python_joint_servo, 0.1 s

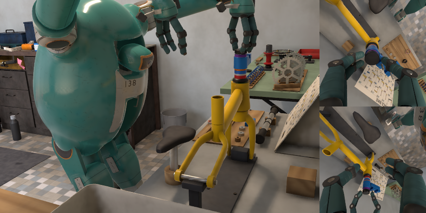R joints 121 64 -71 132 110 -76 -48, 321 -52 393, 16 22 -96, -81 58 0, 58, tips 0 -38 145, 12 37 147, -12 37 147. L joints 108 49 -65 93 -76 102 -152, 469 85 381, -1 -1 -100, -75 66 0, 39, tips 0 28 146, 12 -27 147, -12 -28 147. Torso joints 463. Base. Camera 743 -920 522, -47 83 -30, 88 47 -6
right.servo_j([2.116, 1.121, -1.234, 2.304, 1.922, -1.330, -0.832])
right.gripper.move(0.058)
right.move_thumb(0.000, -0.038, 0.145)
right.move_index(0.012, 0.037, 0.147)
right.move_middle(-0.012, 0.037, 0.147)
left.servo_j([1.886, 0.861, -1.127, 1.614, -1.332, 1.781, -2.649])
left.gripper.move(0.039)
left.move_thumb(0.000, 0.028, 0.146)
left.move_index(0.012, -0.027, 0.147)
left.move_middle(-0.012, -0.028, 0.147)
torso.move(0.463)
base.move(0.000, 0.000, 0.000)

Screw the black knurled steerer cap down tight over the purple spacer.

right.servo_j([2.113, 1.120, -1.236, 2.304, 1.920, -1.329, -0.832])
right.move_thumb(0.000, -0.037, 0.145)
left.servo_j([1.902, 0.869, -1.151, 1.617, -1.319, 1.762, -2.356])
left.gripper.move(0.038)
